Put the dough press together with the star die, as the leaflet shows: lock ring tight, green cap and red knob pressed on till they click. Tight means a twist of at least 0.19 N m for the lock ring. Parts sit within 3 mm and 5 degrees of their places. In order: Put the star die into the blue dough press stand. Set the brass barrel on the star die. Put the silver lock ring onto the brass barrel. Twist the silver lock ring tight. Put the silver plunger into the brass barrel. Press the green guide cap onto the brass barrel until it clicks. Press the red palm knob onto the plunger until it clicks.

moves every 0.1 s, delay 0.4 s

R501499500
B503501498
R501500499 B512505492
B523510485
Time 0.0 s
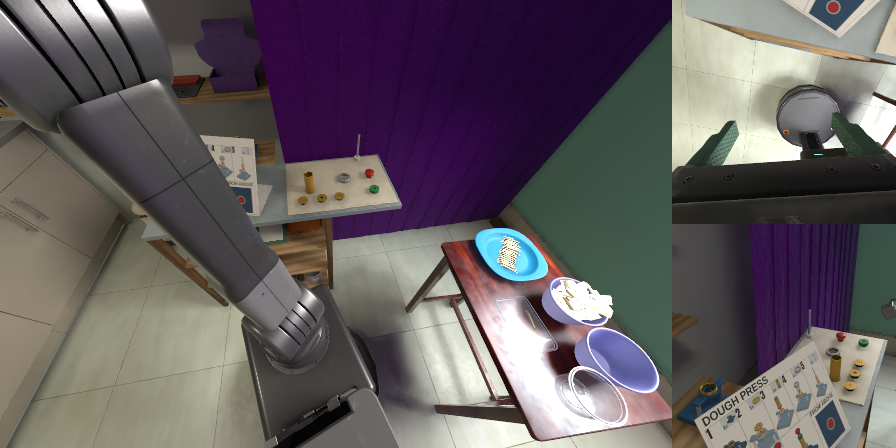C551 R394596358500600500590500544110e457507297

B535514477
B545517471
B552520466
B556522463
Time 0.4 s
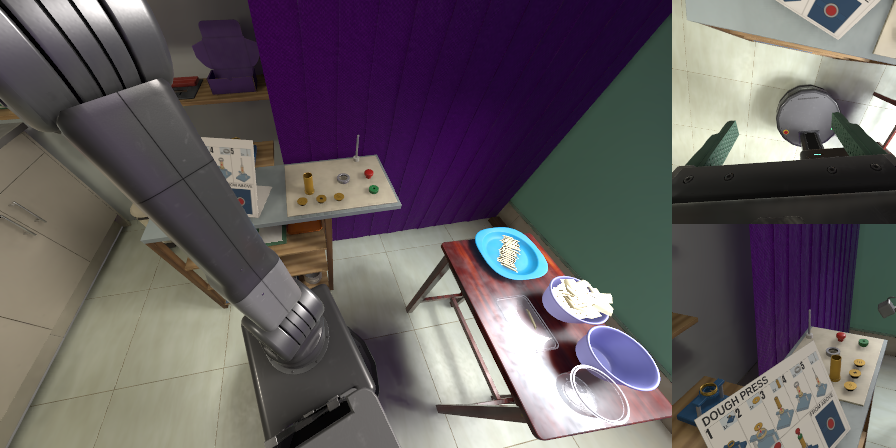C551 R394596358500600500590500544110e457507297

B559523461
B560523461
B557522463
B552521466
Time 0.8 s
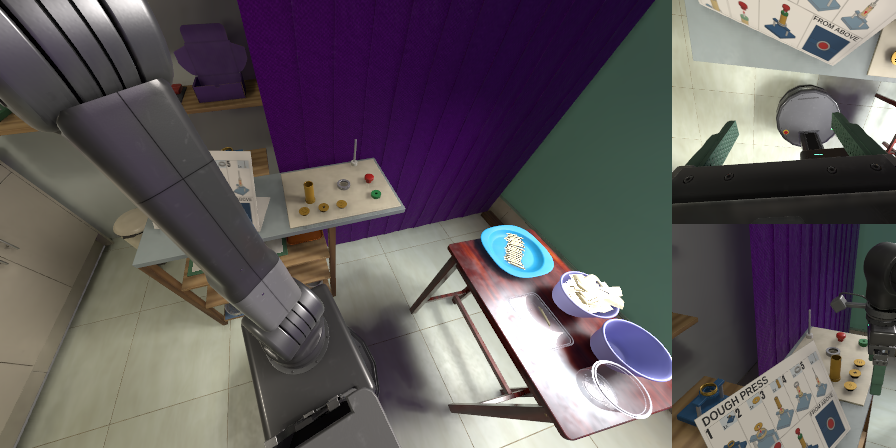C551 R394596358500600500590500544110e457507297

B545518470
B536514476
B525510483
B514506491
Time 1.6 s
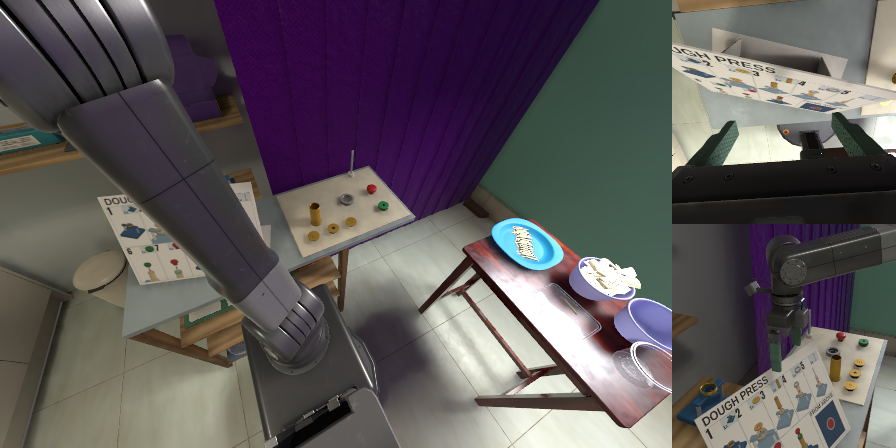C551 R395596357500600500590500544110e458507296

R500500501
hold
hold
R516503500500506500500
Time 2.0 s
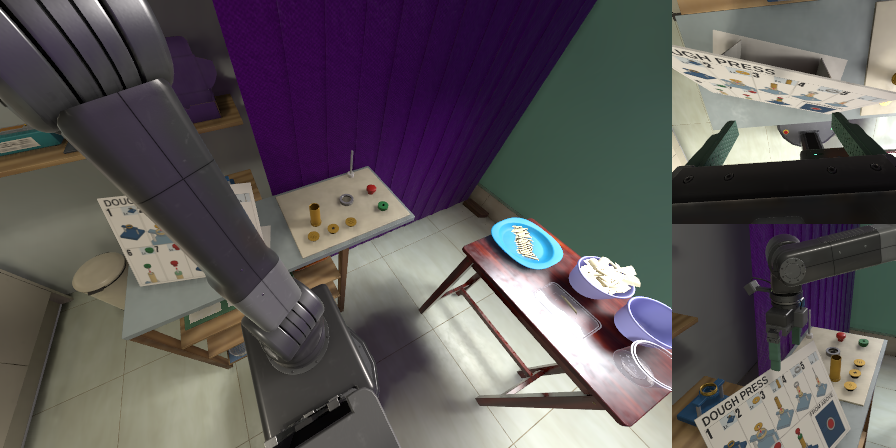C551 R394596358500600500590500544110e457507297

R532506501500513500496
R543507501500517500500
R547508501500518500490
R549509501500518500500
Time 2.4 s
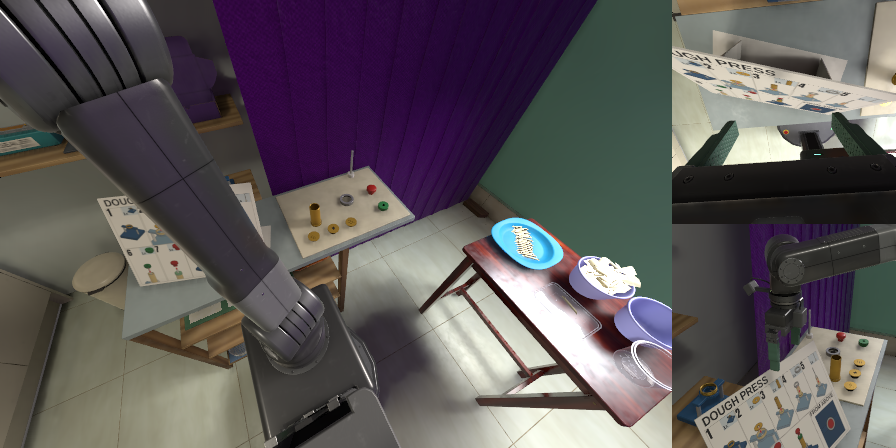C551 R397597358500600500591500541110e459507296

R549509501500519500494
R548509501500519500500
R547510502500519499494
R547511503501519499500
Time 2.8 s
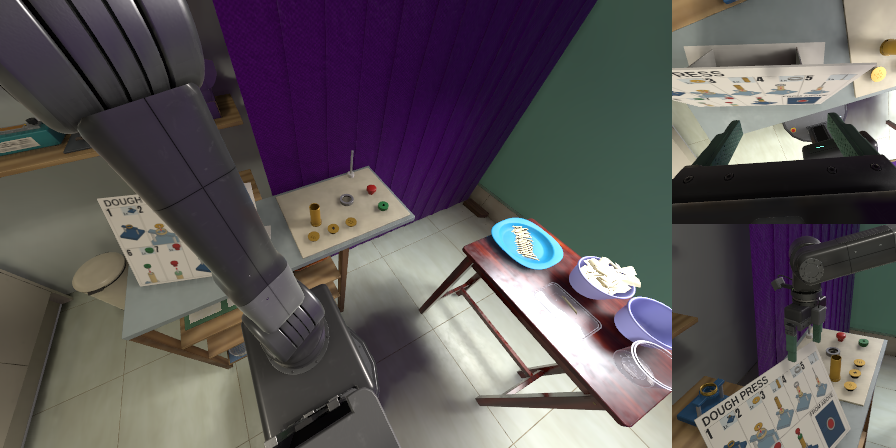C551 R416600358500600500599500516100e468505292

R547512504501519499494
R546515505500519500500
R544518507500519500494
R543520509500518499500
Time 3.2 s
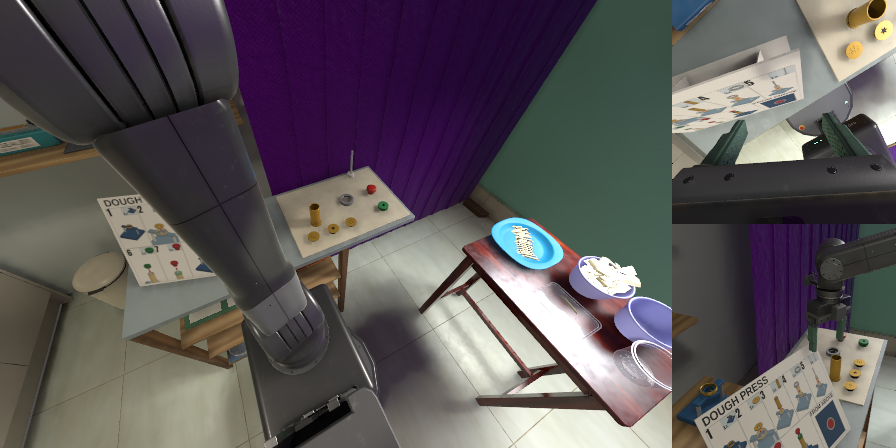C551 R436605359500600500599500487088e475504287

R542521511500518499494
R541523512500519499500
R540524512500519499496
R540524514501519499500
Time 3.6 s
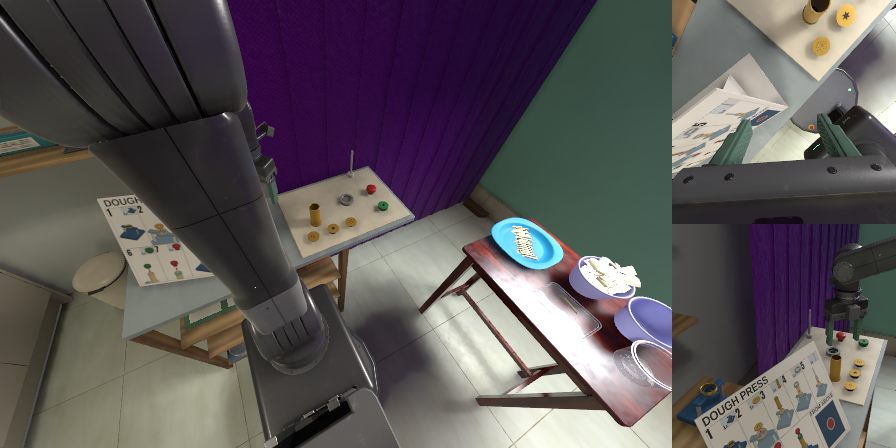C551 R456612362499600500592501460076e476504287

R539525514501519499500
R538527514500519499500
R536529515500519499500
R532533515500518499500
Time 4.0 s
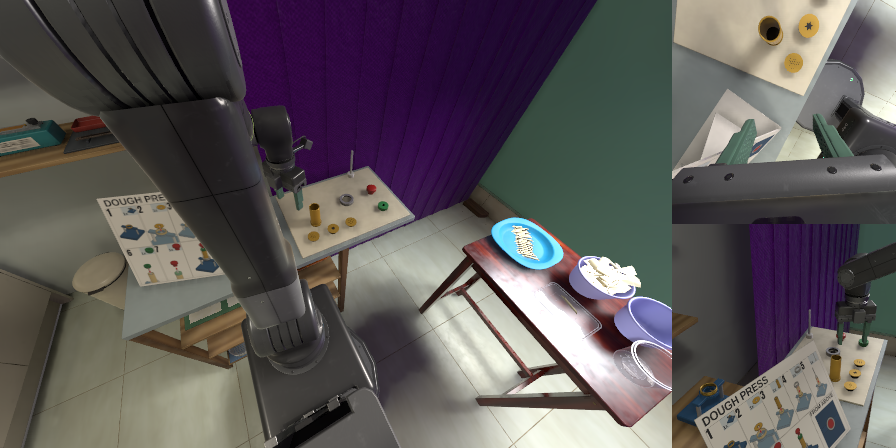C551 R473623368499600500576500436066e475505296

R528536514501518500500
R524539514501519500500
R520542514500519499500
R515544513500519499500
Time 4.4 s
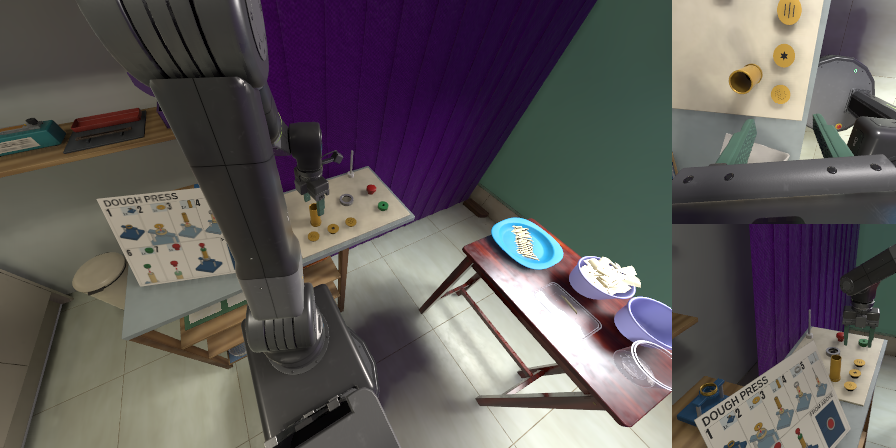C551 R488635374500600499555500417066e476508312

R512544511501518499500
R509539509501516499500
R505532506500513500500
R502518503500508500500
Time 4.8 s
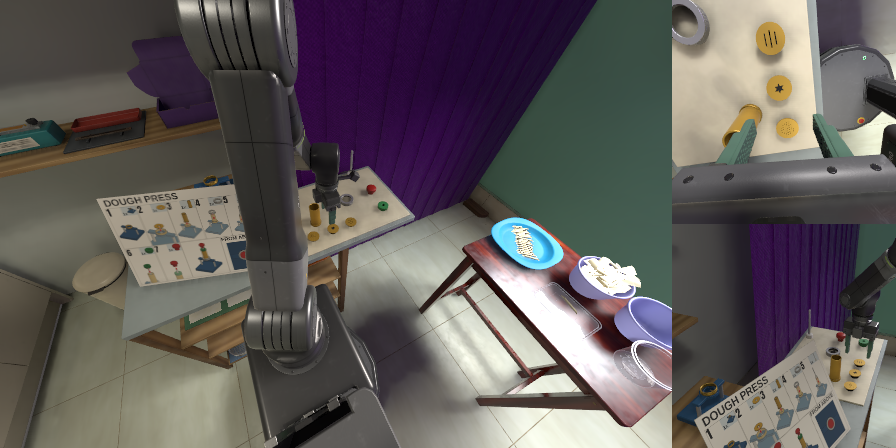C551 R497653379499600499530500404066e480517333

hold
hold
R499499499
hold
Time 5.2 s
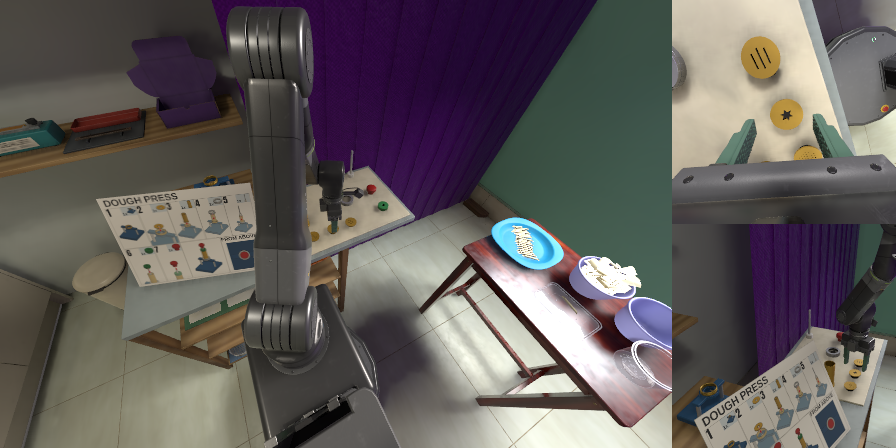C551 R500667382500600499511499401066e482525346

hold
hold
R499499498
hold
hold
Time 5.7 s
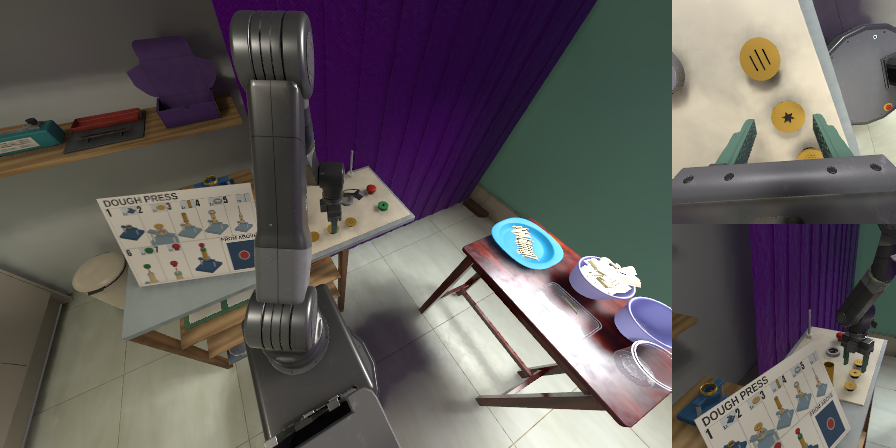C551 R500667383500600500510500401066e482525346

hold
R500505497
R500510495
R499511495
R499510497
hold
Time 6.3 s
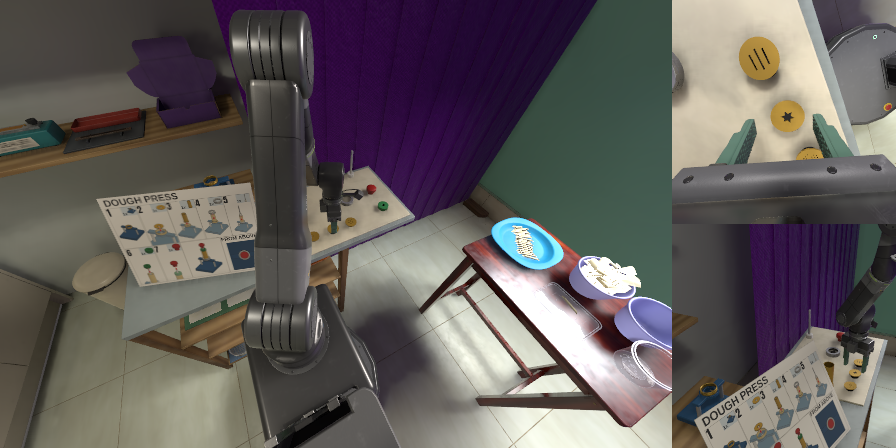C551 R500667382500600500510500401066e482526347

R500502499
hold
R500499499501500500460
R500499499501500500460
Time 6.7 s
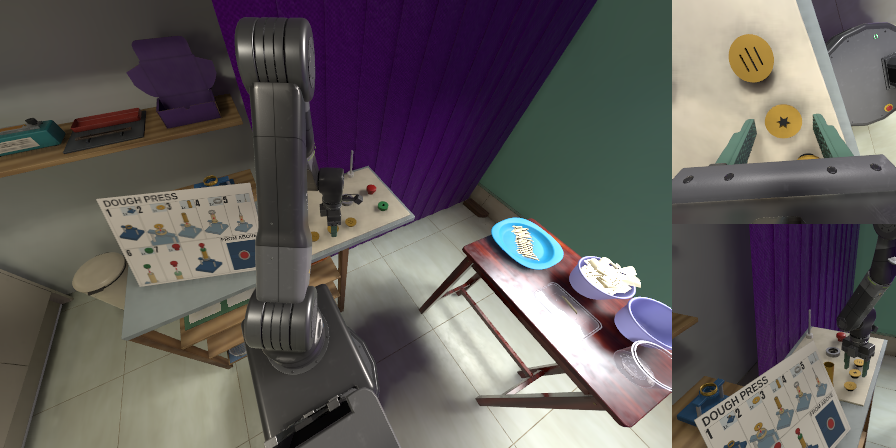C551 R500672381500600500510500401066e482528350

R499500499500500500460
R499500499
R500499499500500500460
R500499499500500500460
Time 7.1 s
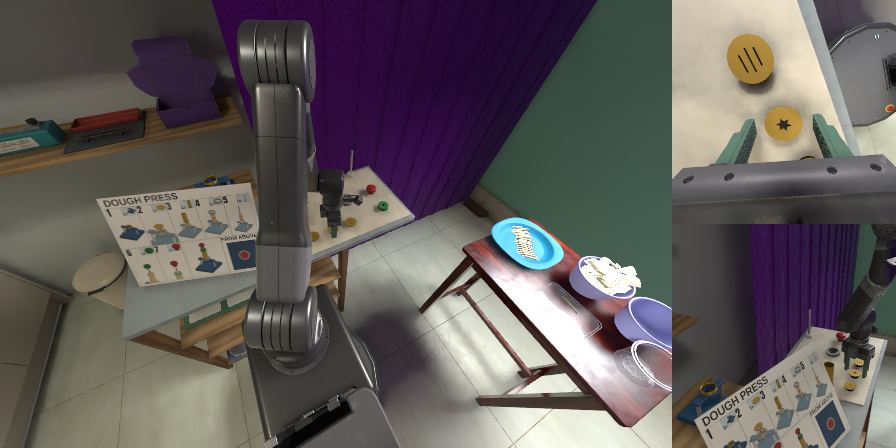C551 R500672381500600500511500401066e482528350

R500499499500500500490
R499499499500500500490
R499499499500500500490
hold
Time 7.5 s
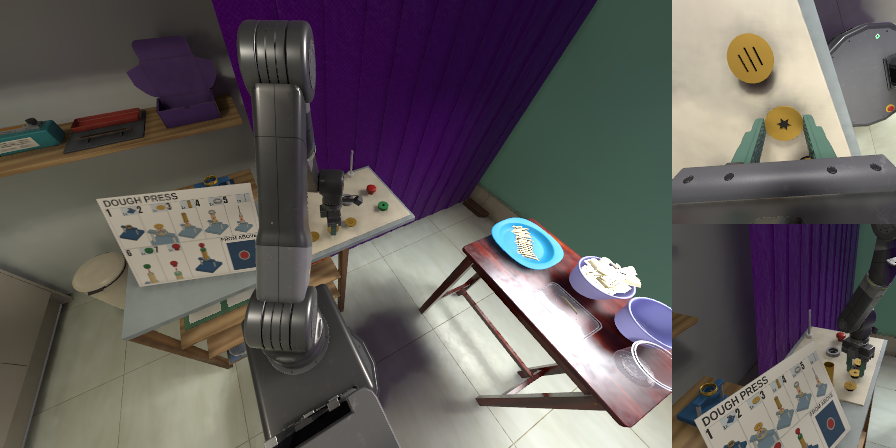C551 R500672381500600500511500401044e482528350

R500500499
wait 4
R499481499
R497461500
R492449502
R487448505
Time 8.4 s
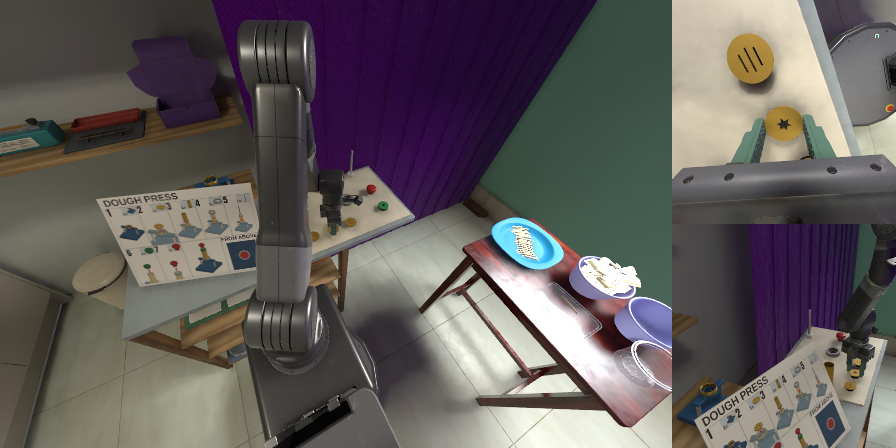C551 R500672381500600500511500401043e482528350

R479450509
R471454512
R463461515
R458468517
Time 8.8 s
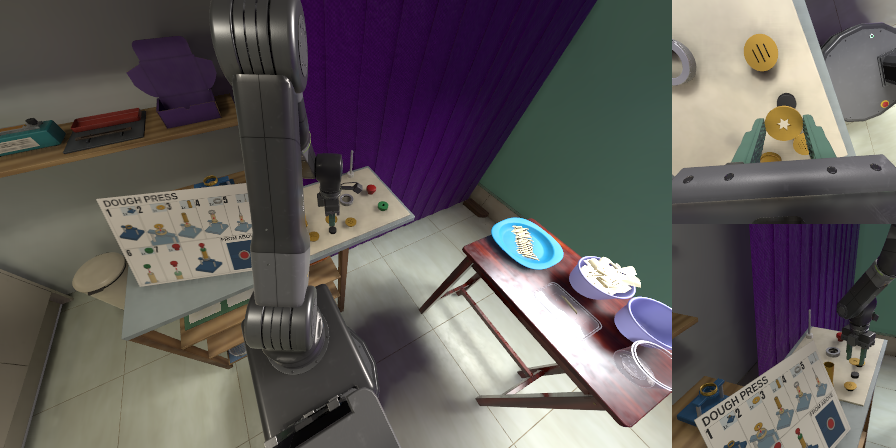C551 R498656382500600500510500401043e480520339

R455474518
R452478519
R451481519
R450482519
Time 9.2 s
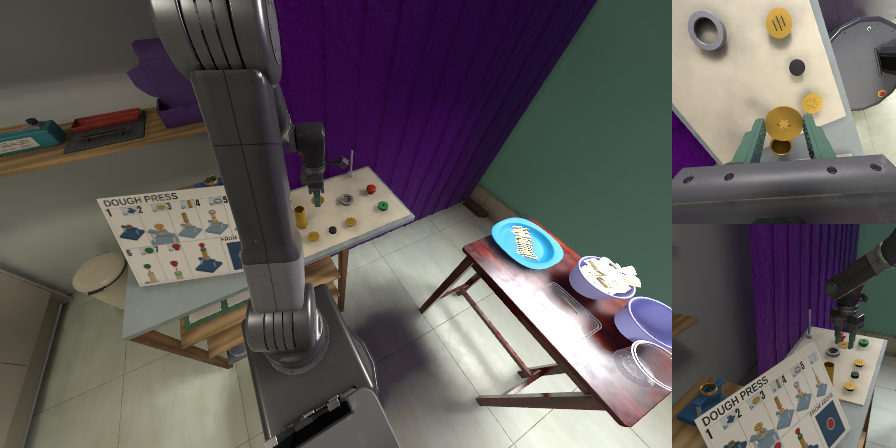C551 R482636389500600500510500401043e473512323

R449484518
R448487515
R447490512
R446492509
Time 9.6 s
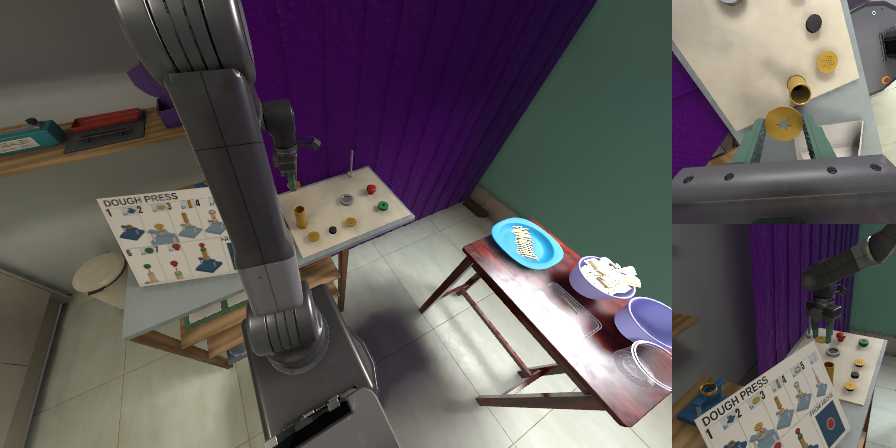C551 R461627397500600500511500401043e466513323

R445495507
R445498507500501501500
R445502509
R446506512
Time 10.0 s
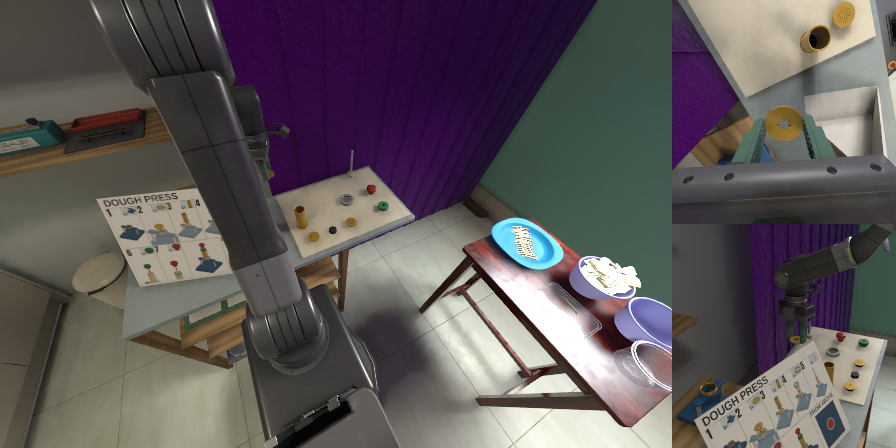C551 R438623403500600500510500401043e457516326

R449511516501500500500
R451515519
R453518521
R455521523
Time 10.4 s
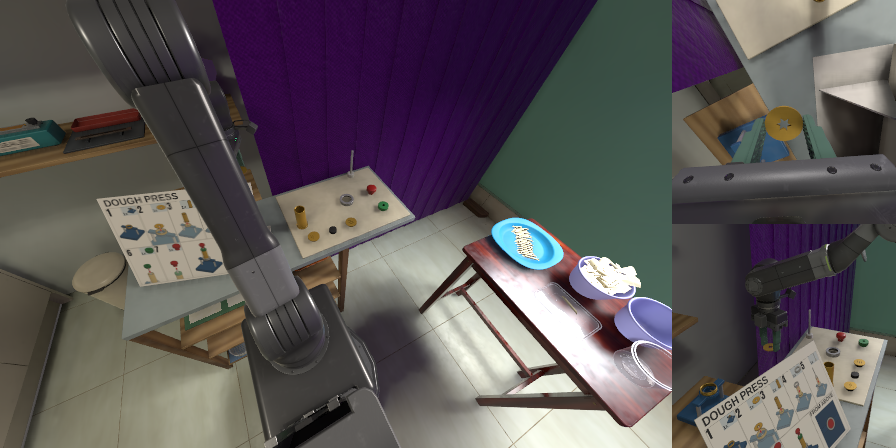C551 R414624407500600499510499400043e445522332

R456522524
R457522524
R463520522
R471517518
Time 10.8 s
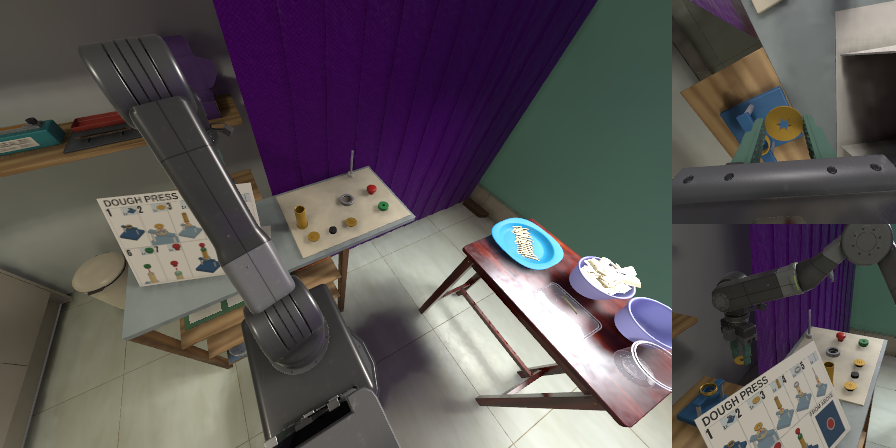C551 R393631416501600500509500400043e432534341

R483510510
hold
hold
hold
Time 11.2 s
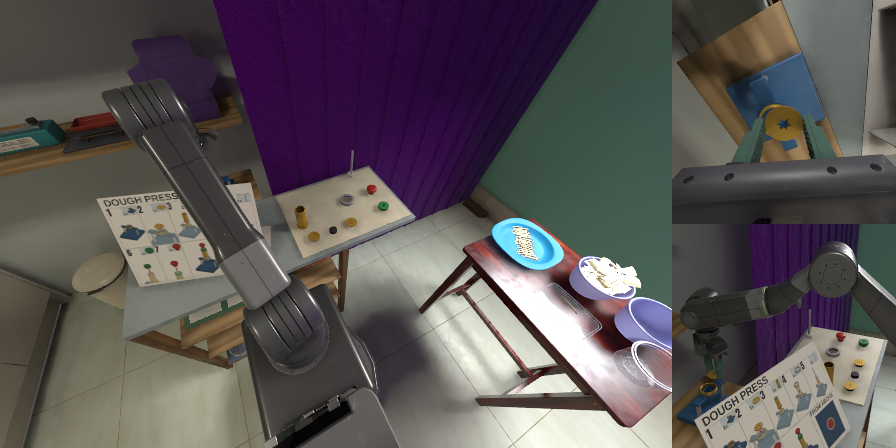C551 R377641426501600500510500400043e421551350

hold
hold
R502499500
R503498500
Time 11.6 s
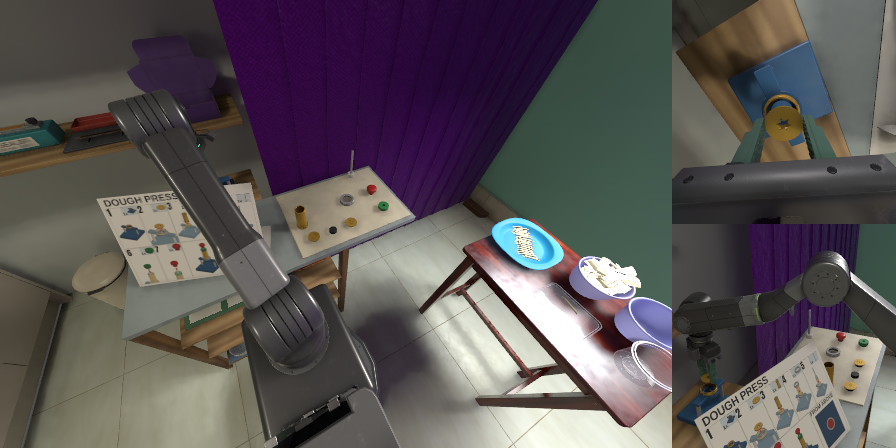C551 R375642427500600500510500400043e419552350

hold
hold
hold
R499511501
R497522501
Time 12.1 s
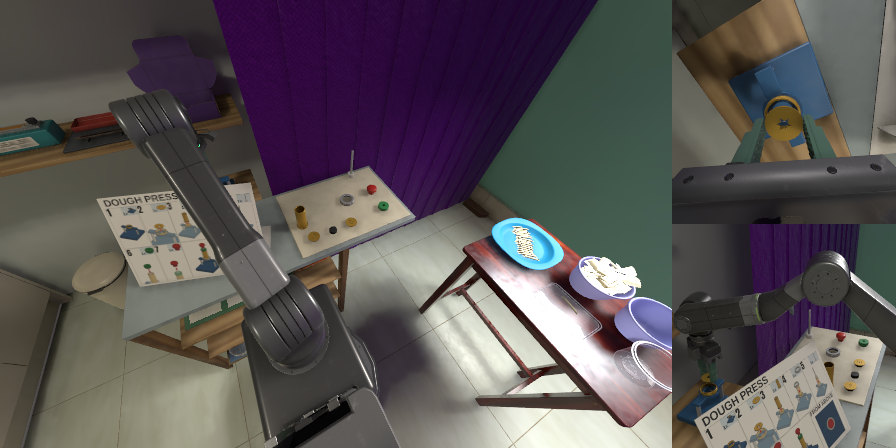C551 R376641427500600500510500400043e420552350

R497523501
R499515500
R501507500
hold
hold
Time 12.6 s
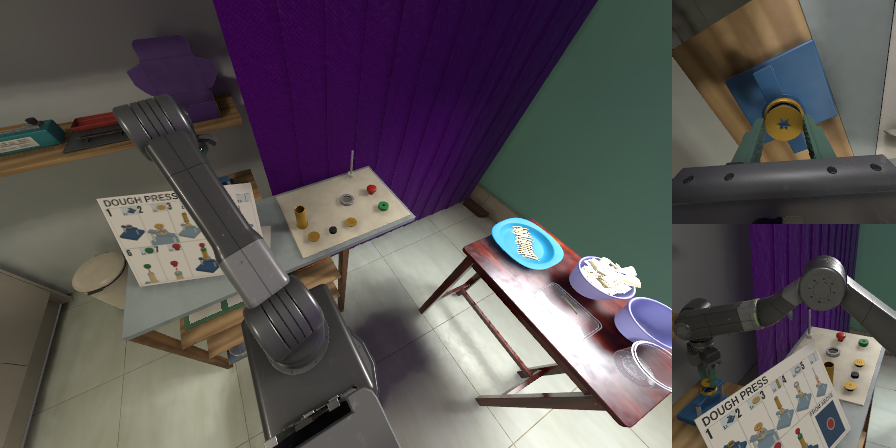C551 R375648427500600500510500400043e419555352

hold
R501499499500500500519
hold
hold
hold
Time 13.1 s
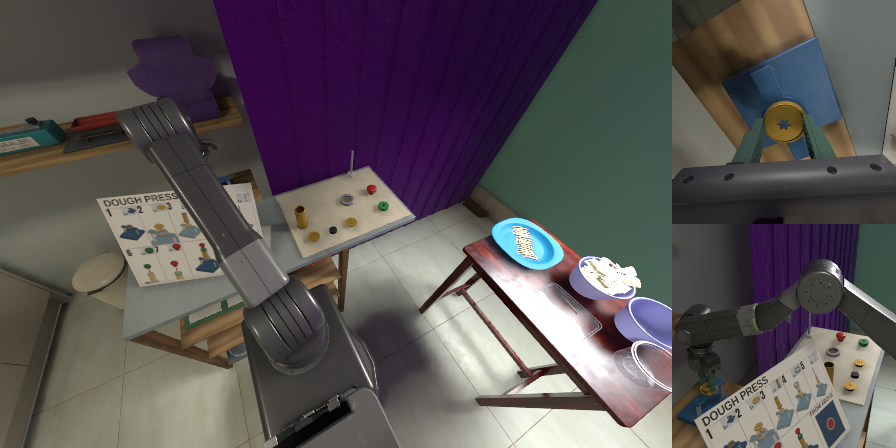C551 R375651428500600500510500400043e418557353

hold
hold
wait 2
R509484496500498500500
R518470493500495500500
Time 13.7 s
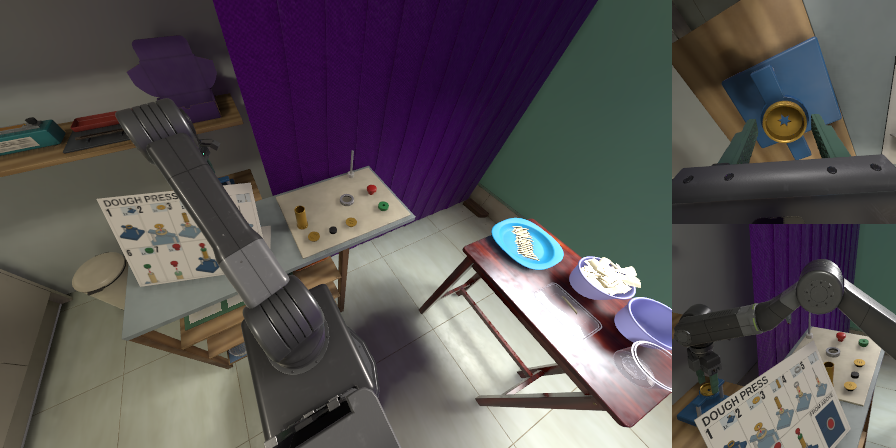C551 R374651428500600500510500400062e418557353

R528465489500489501500
R534471487500484500500
R538476486500482500500
R541480485500481500500
R542484484500481500500
R543488483500481500500
